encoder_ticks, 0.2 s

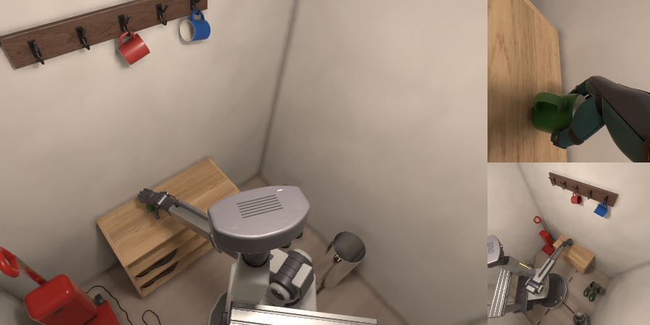R joints -59 73 240 -11 -27 -29, 497 698 693, 50 -3 -87, 7 100 1, 71, tips 16 3 123, 21 90 123, 4 88 123, -12 85 119, -28 86 105. Torso joints 588. Camera -368 244 2267, 61 -1 -79, 10 -99 9
1375,2876,240,1925,1745,1717,71,16,3,123,21,90,123,4,88,123,-12,85,119,-28,86,105,588

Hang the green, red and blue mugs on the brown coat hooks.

1355,2875,235,1780,1717,1913,56,15,45,114,20,74,124,4,71,120,-12,82,119,-28,86,105,588
